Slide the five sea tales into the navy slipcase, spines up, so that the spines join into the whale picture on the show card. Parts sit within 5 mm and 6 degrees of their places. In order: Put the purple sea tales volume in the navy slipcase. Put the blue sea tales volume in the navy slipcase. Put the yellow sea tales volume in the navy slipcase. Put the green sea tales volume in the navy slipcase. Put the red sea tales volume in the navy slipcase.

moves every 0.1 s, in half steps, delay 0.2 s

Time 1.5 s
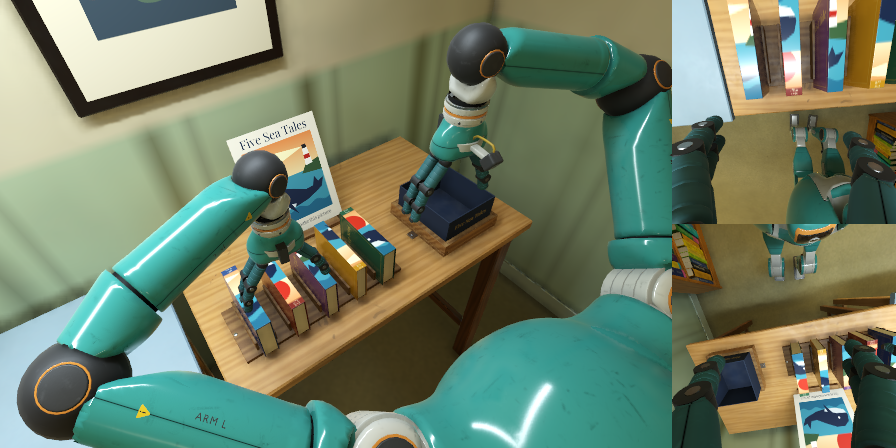C545 R539607372501600500410500456126t500425646i512574647m488574647e608571390 L468634350500600501590500543126t500575645i512426647m488426647e429589288

hold
B501502501
B503507504
B506514509
B508521513
B510527516
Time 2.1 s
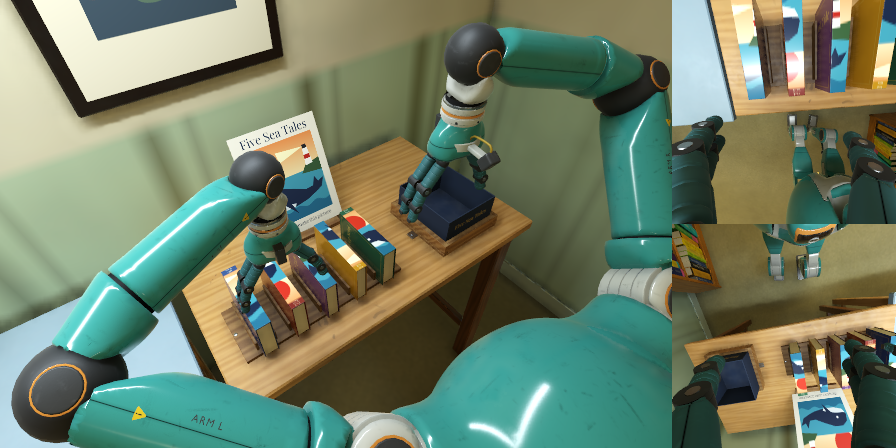C545 R535607371500600500411500455126t500425646i512574647m488574647e603571391 L465633349500600501590500544126t500575645i512426647m488426647e426589286

B512531518
B513533520
B513533520
B513533520
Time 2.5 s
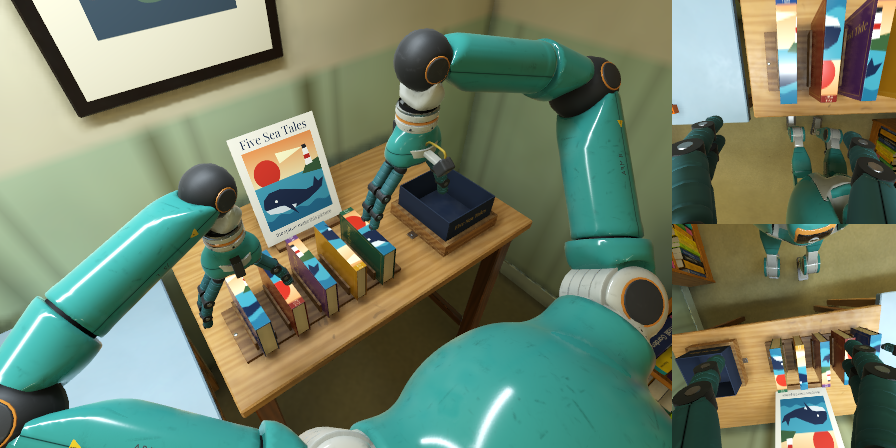C545 R516607368501600500413500450126t500425646i512574647m488574647e584571391 L447634342500600501587500549126t500575645i512426647m488426647e412589277

B512530518
B510526516
B508521513
B506515509
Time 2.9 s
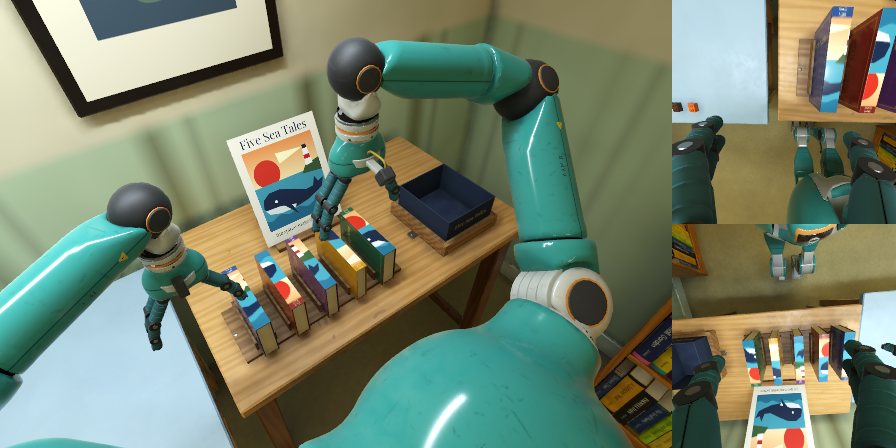C545 R497607364501600500416501446126t500425646i512574647m488574647e563571391 L429634334500600501584500554126t500575645i512426647m488426647e398589267

B503508505
hold
hold
hold
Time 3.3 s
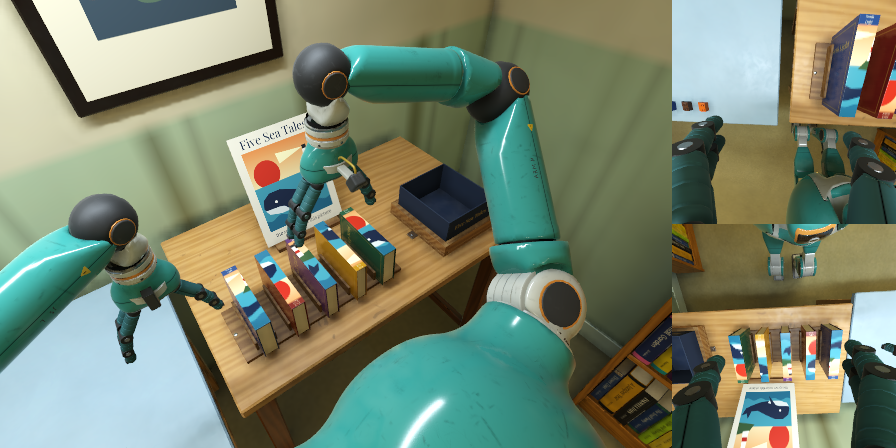C545 R491607363501600500417501444126t500425646i512574647m488574647e557571391 L424634331500600501583500555126t500575645i512426647m488426647e394589264

hold
hold
hold
hold
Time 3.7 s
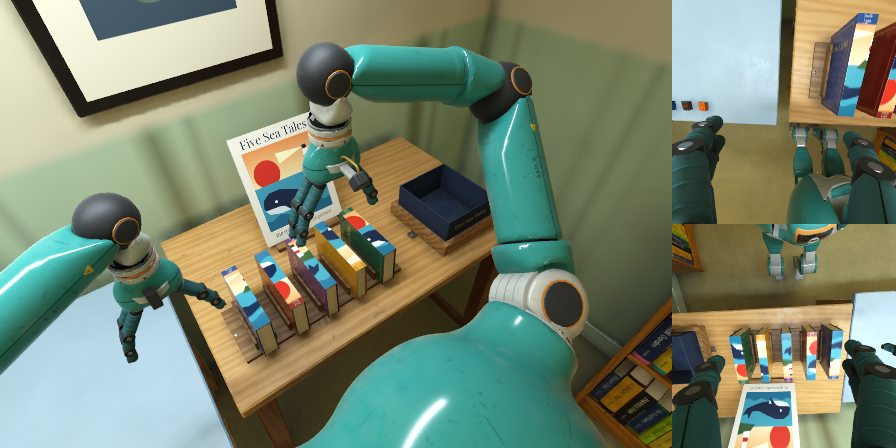C545 R491607363501600500417501444126t500425646i512574647m488574647e557571391 L425634331500600501583500555126t500575645i512426647m488426647e394589264

R497504503t500504500i500496500m500496500 L492500488
R494510510t500512500i500488500m500488500 L481500470
R487522518 L464500444
R482536524t500510499i500489499m500489499 L451500425
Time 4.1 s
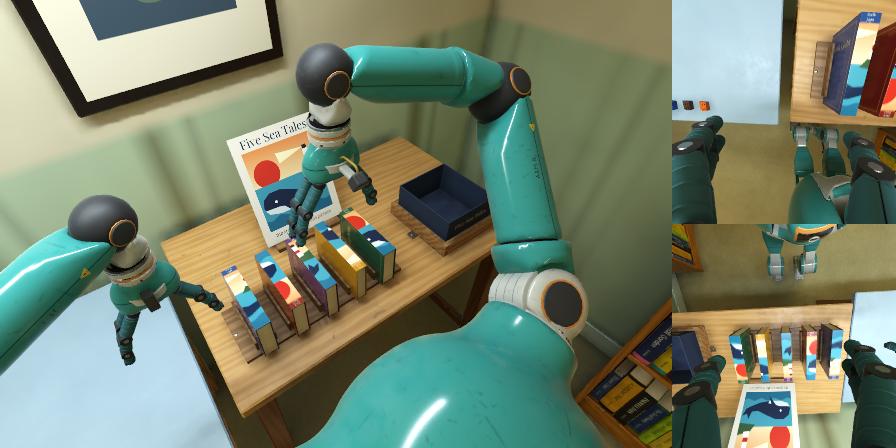C545 R491608364501600500417500444122t500430646i512569647m488569647e557572391 L423634328500600501583500555126t500575645i512426647m488426647e394590260

R479548527t500507499i500490499m500490499 L445500417
R479554530t500506500i500489500m500489500 L447500418
R479558532t500506500i500488500m500488500 L458500436
R478558531t500506500i500487500m500487500e494522513 L472500456
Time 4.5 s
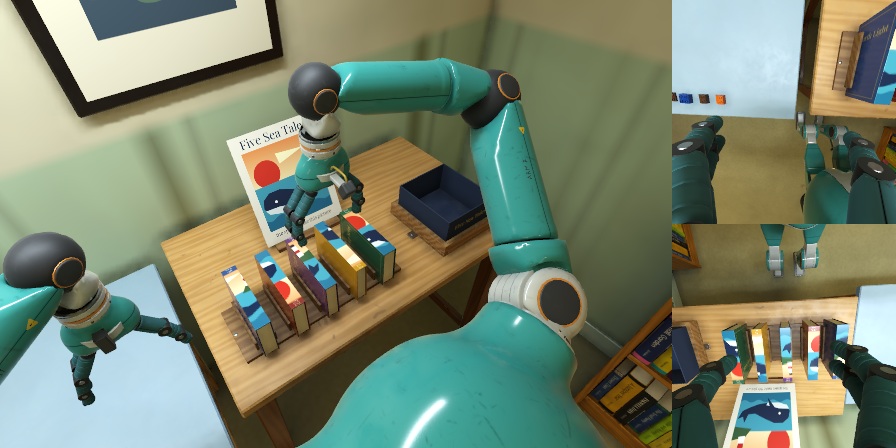C545 R487617369501600500417501444097t500441645i512555646m488555646e555577395 L412633311500600501583499555126t500575645i512426647m488426647e395597241

R479556530t500507500i500488500m500488500 L484500475
R479556530t500508500i500488500m500488500 L492500488
R479558530t500509500i500488500m500488500
R479556530t500509500i500494500m500494500
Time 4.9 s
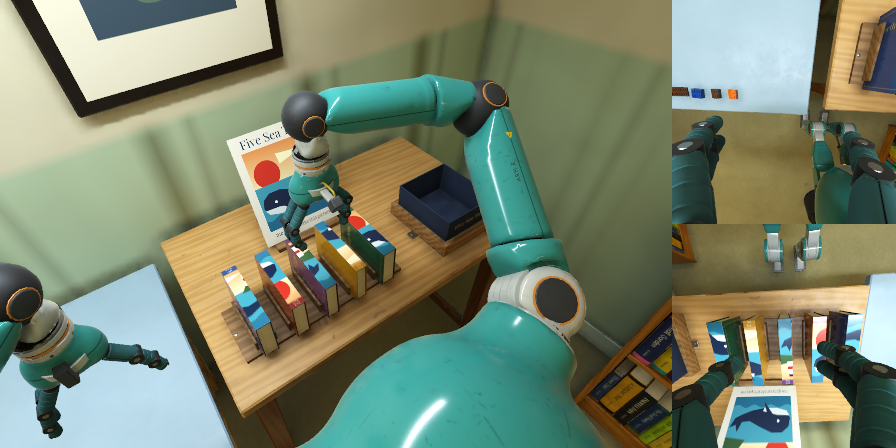C545 R481632377501600500417501444072t500450646i512539647m488539647e552582398 L407634304500600501583500555126t500575645i512426647m488426647e396600234

R479556530t500509500i500495500m500495500
R478556531t500509500i500496500m500496500e491524511
R479554530502500501500t500511500
R482548527t500506499i500494499m500494499
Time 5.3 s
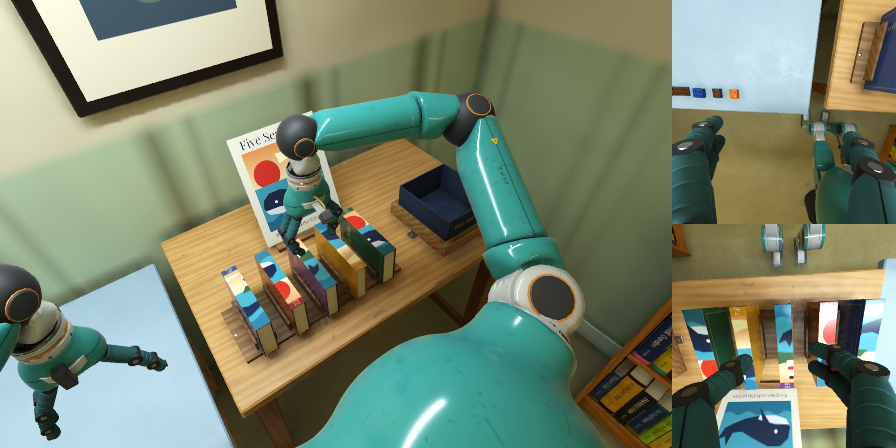C545 R477643382501600500417500444057t500459646i512533647m488533647e549588401 L407634304500600501583500555126t500575645i512426647m488426647e396600234

R487538518t500502500i500499500m500499500
R492524512t500504500i500497500m500497500
R496512507t500512498i500492499m500492499
R497504503t500502500i500499500m500499500
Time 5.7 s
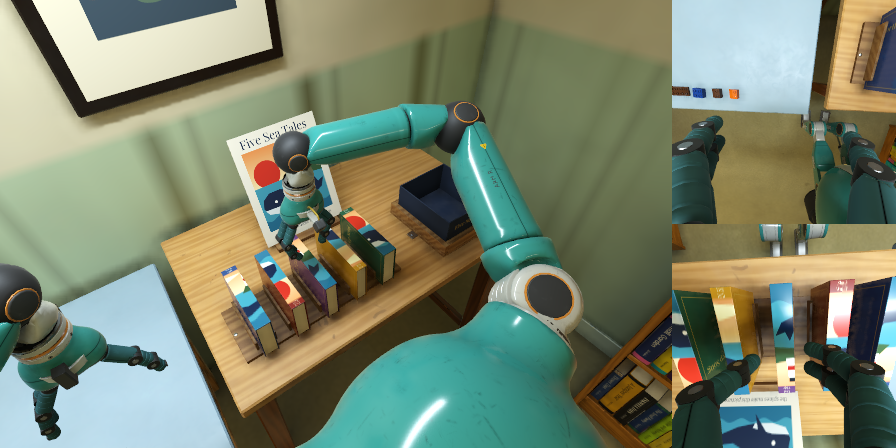C545 R474651387500600500417500444048t500465645i512530646m488530646e547593402 L407634304500600501583500555126t500575645i512426647m488426647e396600234

Rt500499500i500503500m500503500
R500500500
hold
hold
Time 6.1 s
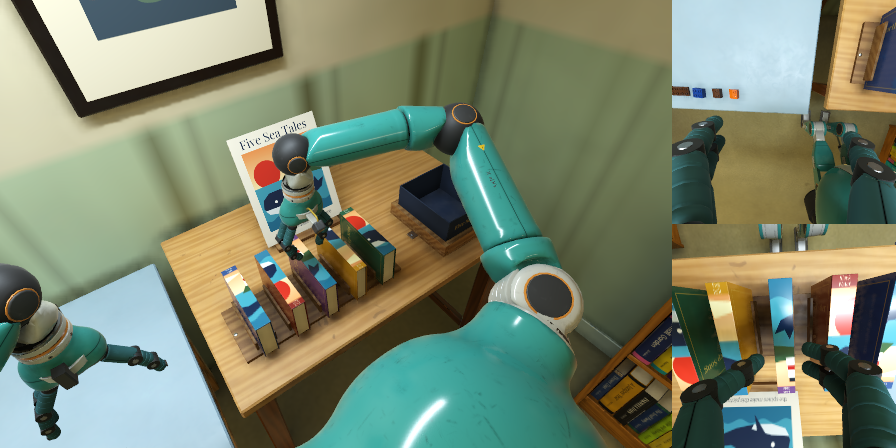C545 R474652387500600500417500444044t500468645i512529646m488529646e547593402 L407634304500600501583500555126t500575645i512426647m488426647e396600234

R500500500
hold
R500502500t500503500i500498500m500498500
R500516500t500504500i500497500m500497500
R500532500497500500500t500502500i500498500m500498500
R500546500t500505499i500496499m500496499
R500550503t500502500i500498500m500498500e498516506
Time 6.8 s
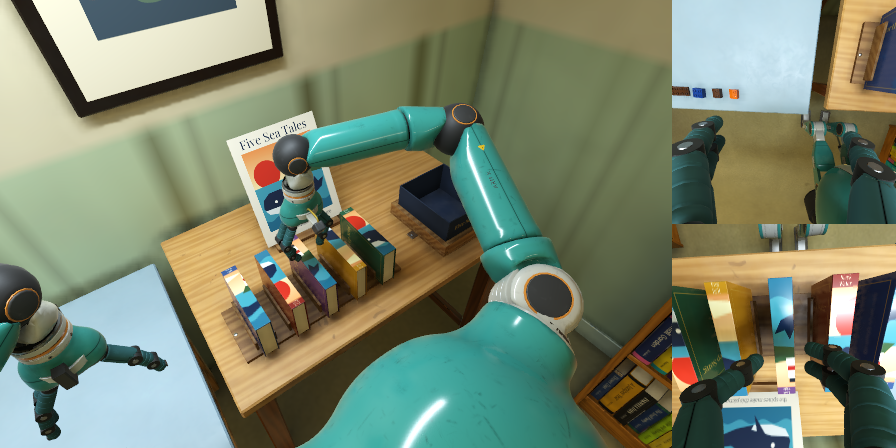C545 R474654387500600500417500444042t500470645i512529646m488529646e547595403 L407634304500600501583500555126t500575645i512426647m488426647e396600234

R500542500t500504501i500496501m500496501
R500528500t500503501i500497501m500497501
R500514500t500504500i500496500m500496500
Rt500505500i500495500m500495500
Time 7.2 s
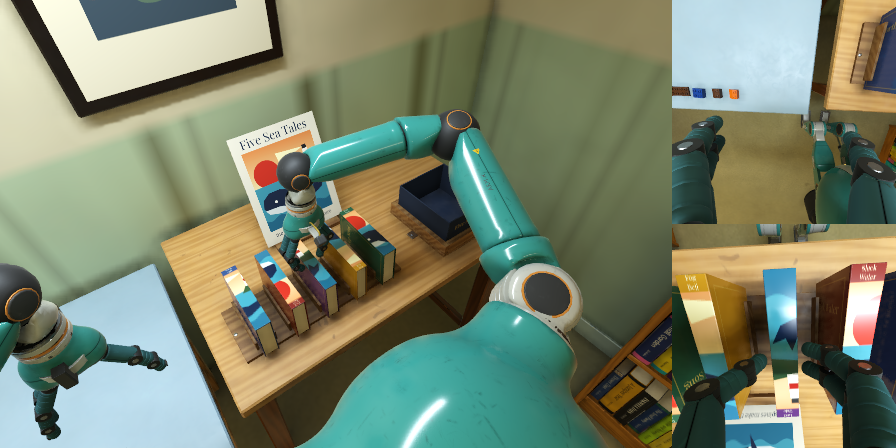C545 R474663387500600499417500444036t500474645i512526647m488526647e547598404 L407634304500600501583500555126t500575645i512426647m488426647e396600234

Rt500505500i500495500m500495500
R500500500t500505500i500495500m500495500
Rt500504499i500497499m500497499
Rt500513495i500490497m500490497
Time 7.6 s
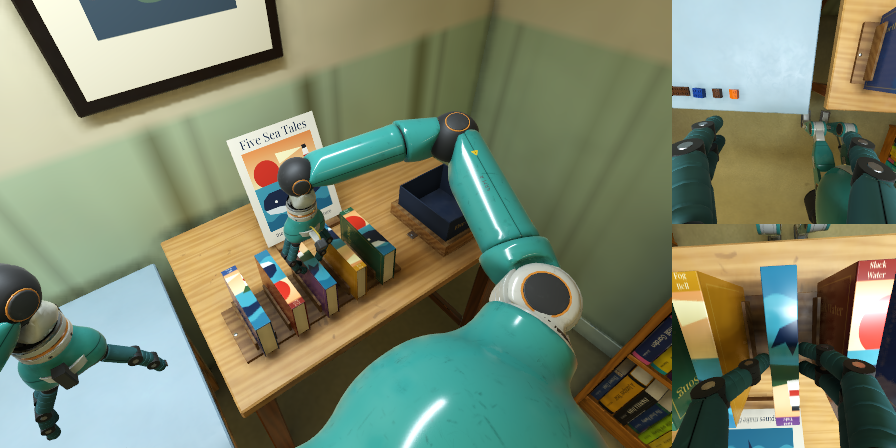C545 R474664387500600499417499444027t500478646i512522647m488522647e547598404 L407634304500600501583500555126t500575645i512426647m488426647e396600234

R500498500t500522490i500484494m500484494
R500486500t500524489i500481493m500481493
R500468500t500524489i500480493m500480493
R500438500
R500412500
R502398501e505456483
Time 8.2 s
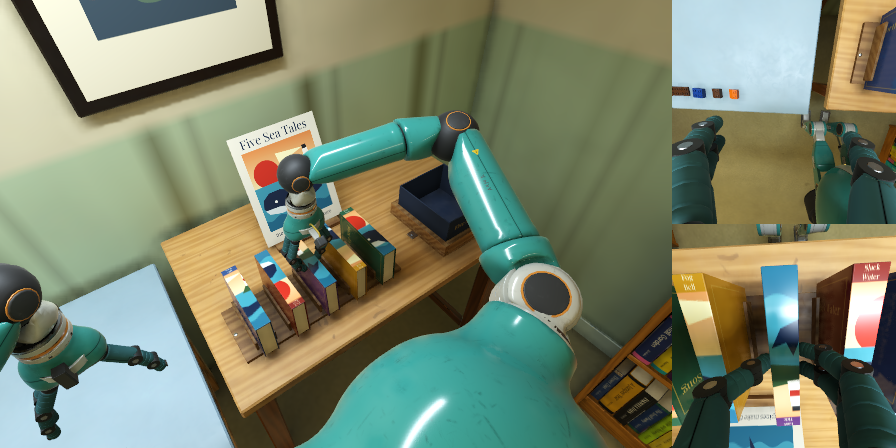C545 R474660387500600499417500444024t500480645i512521647m488521647e547596403 L407634304500600501583500555126t500575645i512426647m488426647e396600234

R507402504e507456483
R528418517e525468490
R550440531e547482498
R574464546e570494506
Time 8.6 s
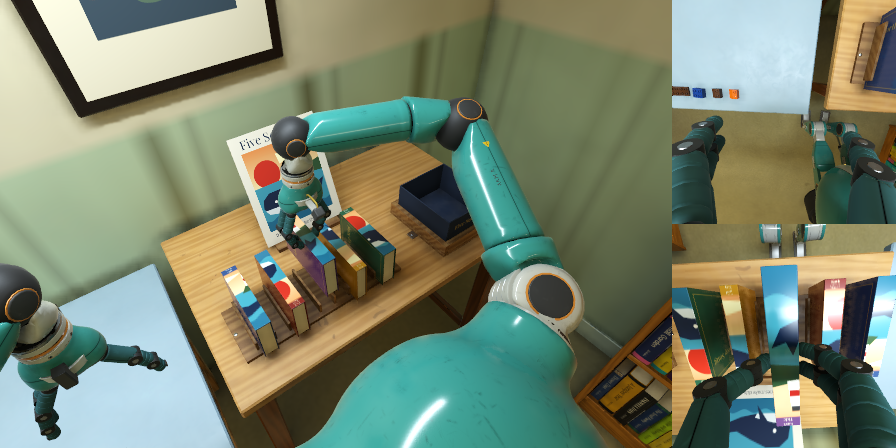C545 R475639388500600499417499444024t500480645i512521647m488521647e550588401 L407633304500600501583500555126t500575645i512426647m488426647e396600234

R587478555498500499500e583506509
R593490561497500497500e585510506
R593498561497500497500e584514502
R593500561498500496500e579516498
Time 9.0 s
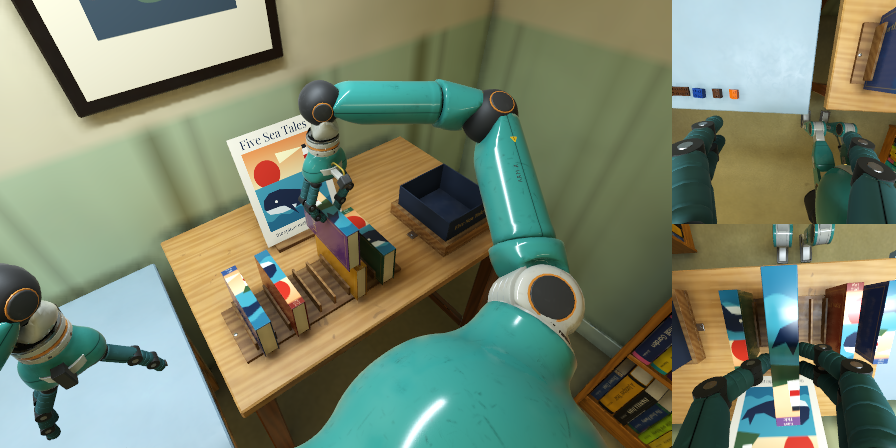C545 R491632399500600498417499444024t500480645i512521647m488521647e567588402 L407634304500600501583500555126t500575645i512426647m488426647e396600234

R595498562498500496500e578518494
R594498559497500497500e570516490
R594498559497500497500e567516487
R593498561e560516486
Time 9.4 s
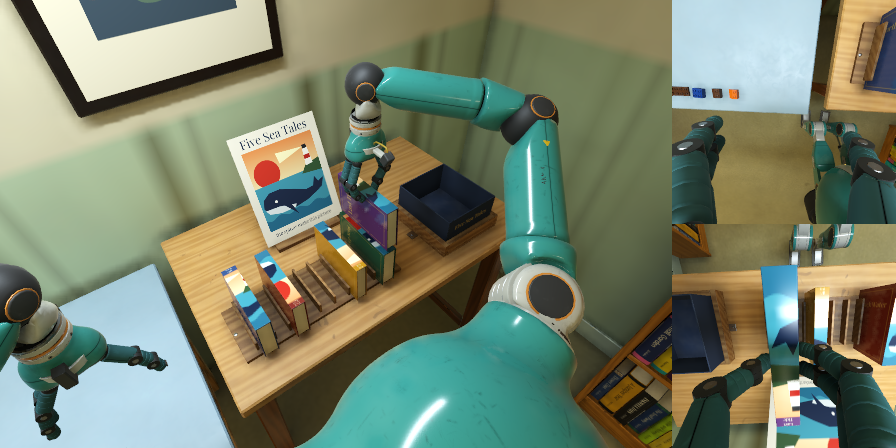C545 R512632412502600496417499444024t500480645i512521647m488521647e584592401 L407634304500600501583500555126t500575645i512426647m488426647e396600234

R592496559498500499500e553514485
R592498559497500497500e546512484
R593498561498500496500e540512485
R594498559498500496500e533510487
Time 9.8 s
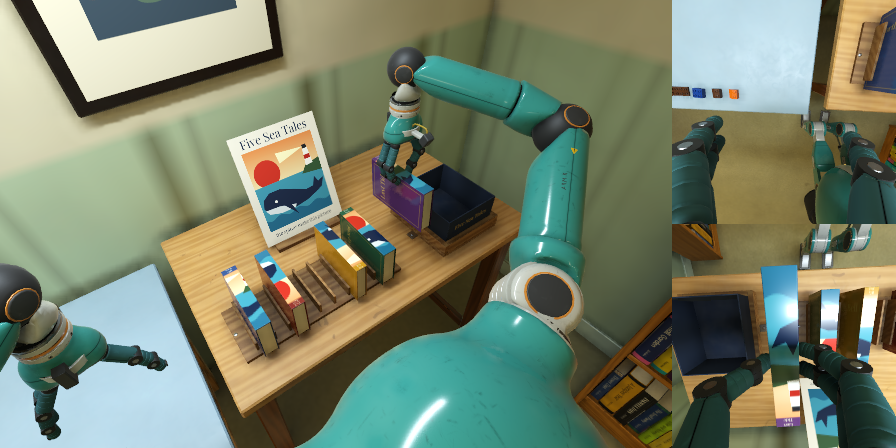C545 R532632426503600494417499444024t500480645i512521647m488521647e597595398 L407634304500600501583500555126t500575645i512426647m488426647e396600234

R593498561
R593498561497500497500
R593498561
R587498555498500496500
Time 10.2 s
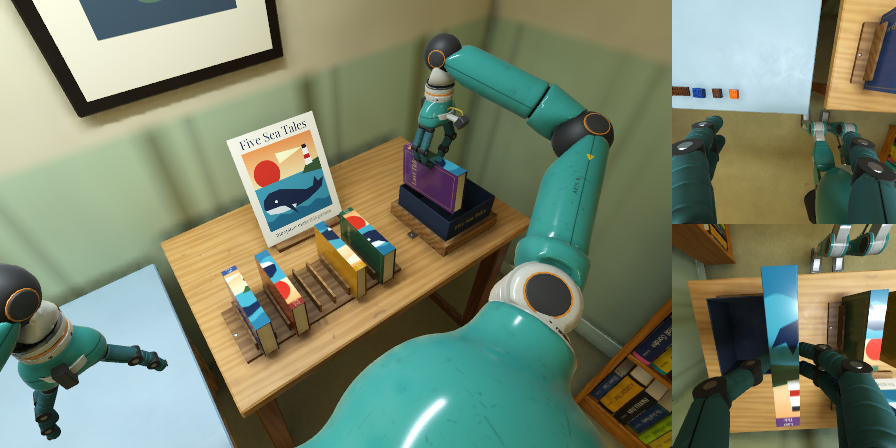C545 R552632439504600492417499444024t500480645i512521647m488521647e603598395 L407634304500600501583500555126t500575645i512426647m488426647e396600234

R581500550
R559502539500500497500
R538506526
R518506513
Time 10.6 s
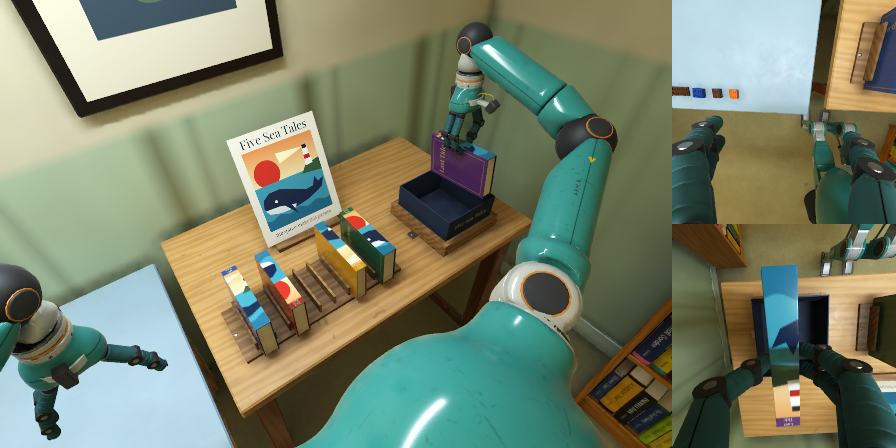C545 R571633451506599490417499444024t500480645i512521647m488521647e603599396 L407634304500600501583500555126t500575645i512426647m488426647e396600234

R506504505
hold
hold
R500498500
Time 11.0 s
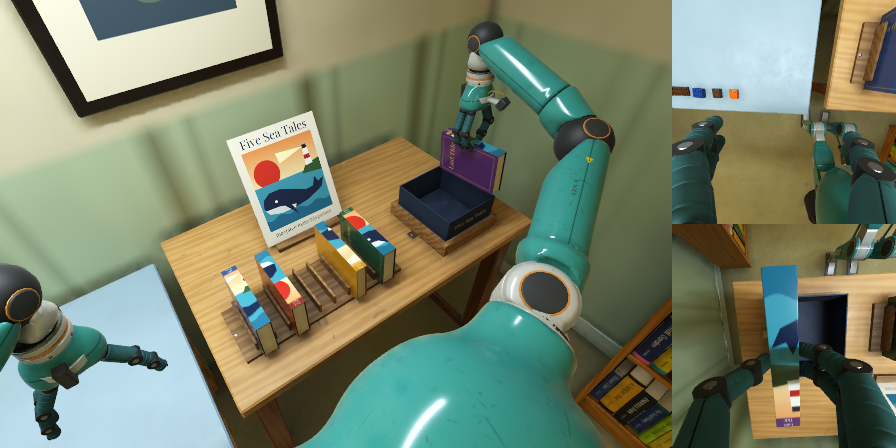C545 R575634454506599490417500444024t500480645i512521647m488521647e603600396 L407634304500600501583500555126t500575645i512426647m488426647e396600234

hold
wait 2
R494510510498500499500
R490522520
R493524520e484500510
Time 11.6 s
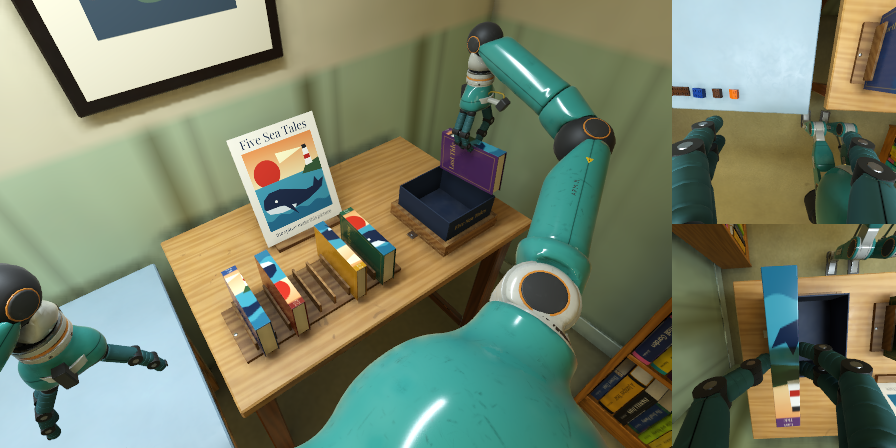C545 R575635454507599490417500444024t500480645i512521647m488521647e602600397 L407634304500600501583500555126t500575645i512426647m488426647e396600234

R497520513e492498503
R498518509
R500520506
R503526500503500503500
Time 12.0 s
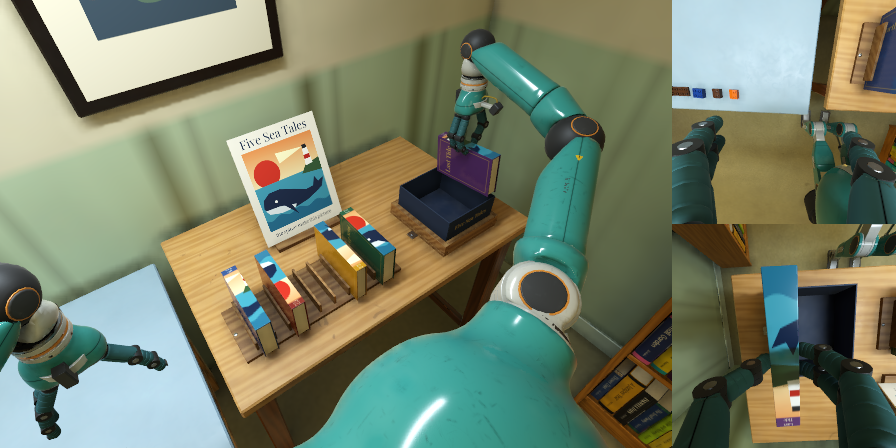C545 R573640458507599489417500444024t500480645i512521647m488521647e600600398 L407634304500600501583500555126t500575645i512426647m488426647e396600234

R509532492506500505500
R515544489512500508500
R515554489513500509500t500521491i500481493m500482493
R512556492510500506500t500519493i500483494m500484494
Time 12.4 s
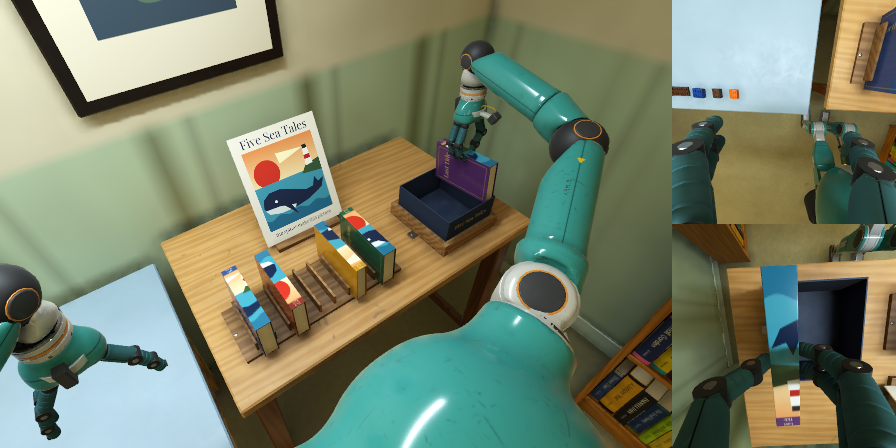C545 R575647458505600493417500444024t500480645i512521647m488521647e607603395 L407634304500600501583500555126t500575645i512426647m488426647e396600234

R507552498t500517494i500485495m500485495
R503542500502500501500t500516494i500486495m500486495
R502532501t500515495i500487496m500488496
R502518501t500514495i500488496
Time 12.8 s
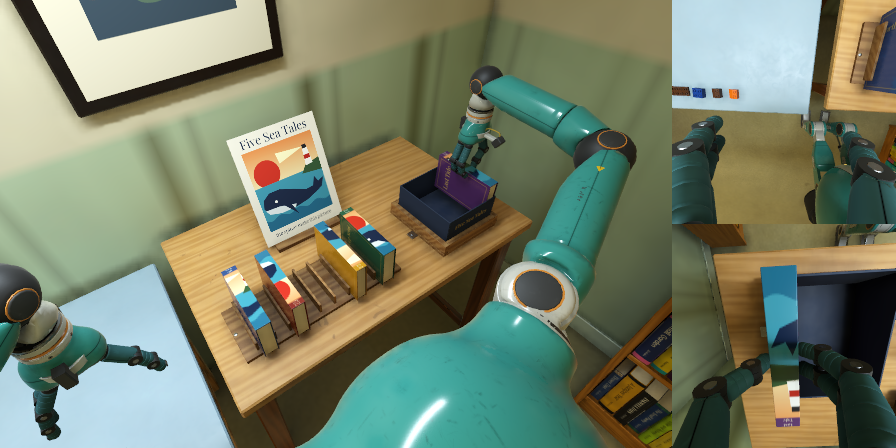C545 R576660457501600498417500444025t500479645i512521647m488521646e612605392 L407634304500600501583500555126t500575645i512426647m488426647e396600234

R501508498m500489496
R501502498t500513495i500489496
Rt500513496
Rm500490497
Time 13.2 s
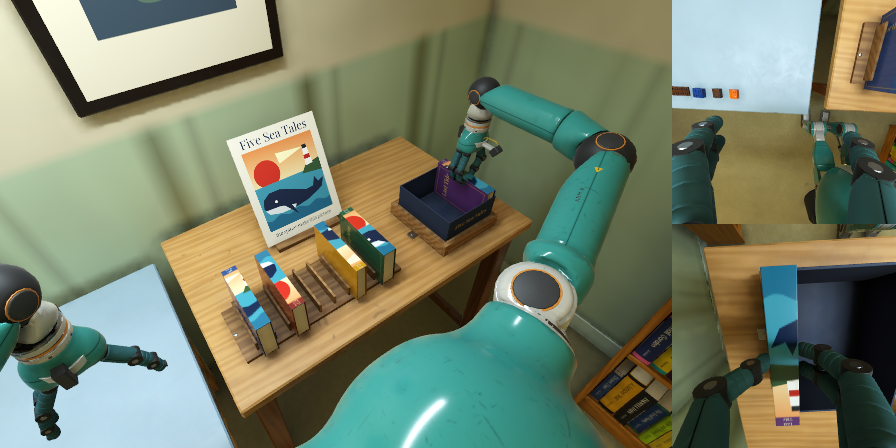C545 R577663457500600499417499444025t500479645i512521647m488521646e613605391 L407634304500600501583500555126t500575645i512426647m488426647e396600234

hold
R500502500t500510497i500492498m500492498
Rt500503499i500497499m500497499
R498502499t500499500i500501500m500501500
R498500499t500498500i500502500m500502500
R500496500t500497500i500503500m500503500
R500484500t500496500i500504500m500504500
R497470497
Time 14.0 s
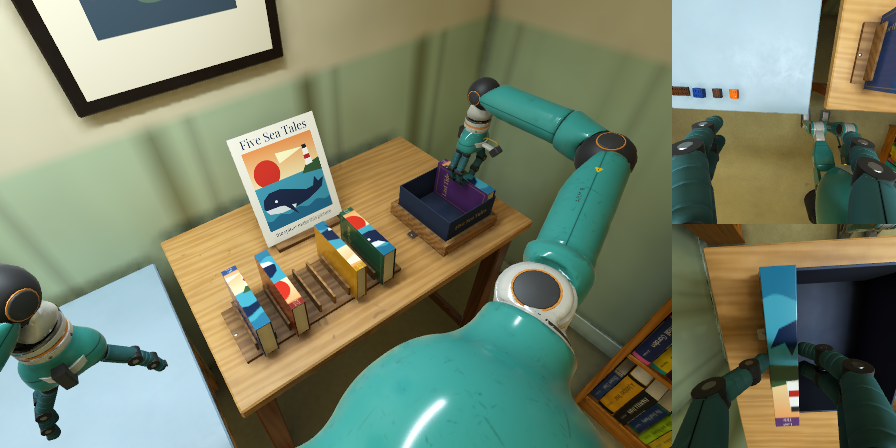C545 R576663456501600499417500444029t500476646i512522647m488522647e613605391 L407634304500600501583500555126t500575645i512426647m488426647e396600234

R487454491t500491500i500509500m500509500
R471446482
R445460465
R425478450
